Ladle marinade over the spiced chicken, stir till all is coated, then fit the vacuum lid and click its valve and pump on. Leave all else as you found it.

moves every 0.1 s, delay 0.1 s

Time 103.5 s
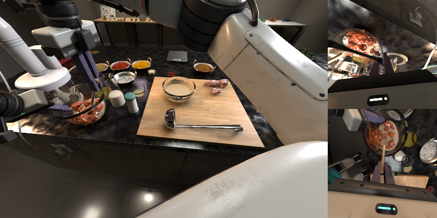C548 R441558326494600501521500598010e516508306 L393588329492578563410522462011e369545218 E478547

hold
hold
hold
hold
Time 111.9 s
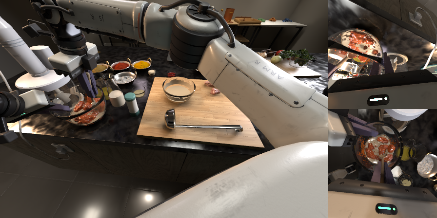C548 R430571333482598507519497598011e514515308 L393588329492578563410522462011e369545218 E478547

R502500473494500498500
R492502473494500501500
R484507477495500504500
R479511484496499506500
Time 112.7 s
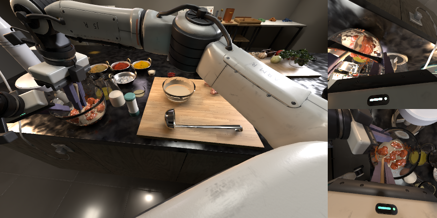C548 R418575322471596501519504598011e512519308 L393588329492577563410522462011e369546218 E478547

R493504528506500503500
R502501530507501500500
R510498527506501498500
R516495524506501496500
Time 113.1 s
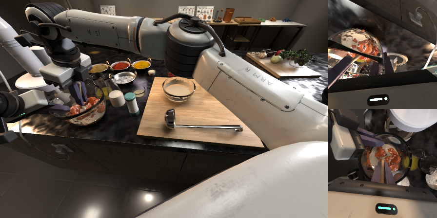C548 R418576331470595507519499598011e511520307 L393588329492578563410522462011e369546218 E478547

R522491513503501493500
R525487502500501491500
R524488492498501491500
R521492485496501491500
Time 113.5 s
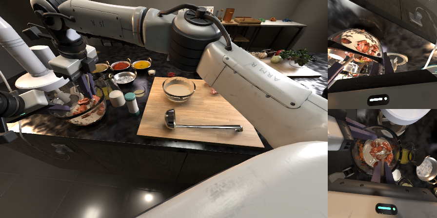C548 R428571334479597509519495598011e514516308 L393588329493578563410522462011e369545218 E478547

R514496478494501493500
R505500472493500496500
R495503470493499500500
R487506473494499503500
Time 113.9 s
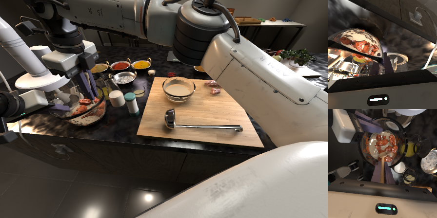C548 R430570324483598502520501598011e515515309 L393588329492577563410521463011e369545218 E478547

R480511481496500505500
R476512491498500508500
R476512501501500509500
R477510512504501509500
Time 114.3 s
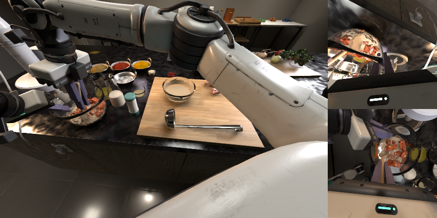C548 R423574319476597498519507598011e512519308 L393588329493578563410522462011e369546218 E478547

R482508521506501507500
R489504527507500504500
R499500529507500501500
R507499528507501499500
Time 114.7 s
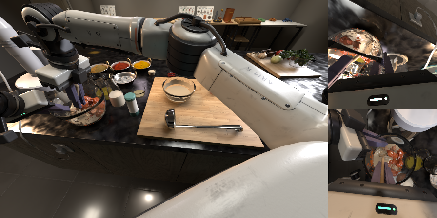C548 R417577328469595504518501598011e510521308 L393588329493578563410522462011e369546218 E478547

R510498524506502498500
R510498519505502497500
R506499512
hold
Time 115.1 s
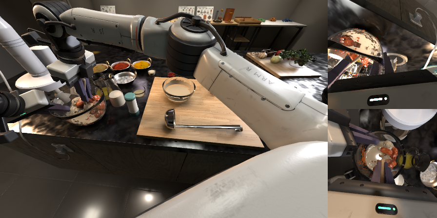C548 R420576335471595509518496598011e511520308 L393588329492578562410522461011e369545218 E478547

hold
hold
hold
hold
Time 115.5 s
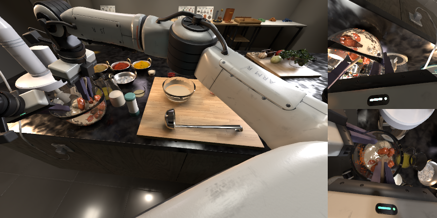C548 R420576335471595510519495598011e512520308 L393588329492578562410522462011e369546218 E478547

hold
hold
hold
hold
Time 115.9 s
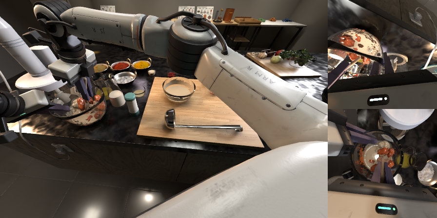C548 R420576335471595510519495598011e512520308 L393588329492578562410522462011e369545218 E478547

hold
hold
hold
hold
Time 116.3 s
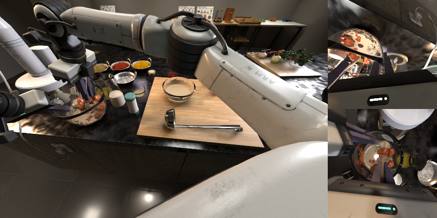C548 R420576335471595510519495598011e512520308 L393588329492578562410522462011e369545218 E478547

hold
hold
hold
hold
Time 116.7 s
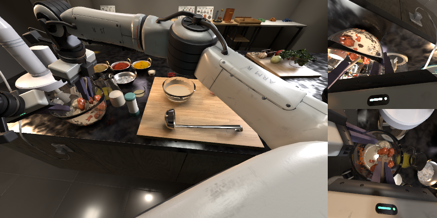C548 R420576335471595510519495598011e512520308 L393588329492578562410522462011e369545218 E478547

hold
R501501501
R498502498500501500500
R494503493500502502500
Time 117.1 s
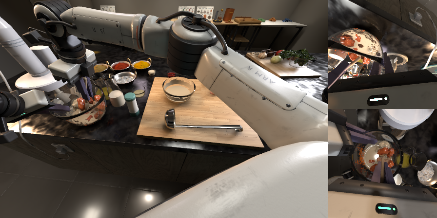C548 R420576335471595510519495598011e511520308 L393588329492578562410522462011e369545218 E478547

R491503484498501503500
R492502475496500502500
R499499471494500500500
R508496472493499497500
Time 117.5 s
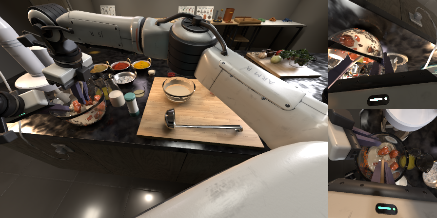C548 R418577328469595508521499598011e512520308 L393588329493578563410522462011e369545218 E478547

R517492479493499494500
R523488487495499492500
R525486498497499492500
R525488509500499491500
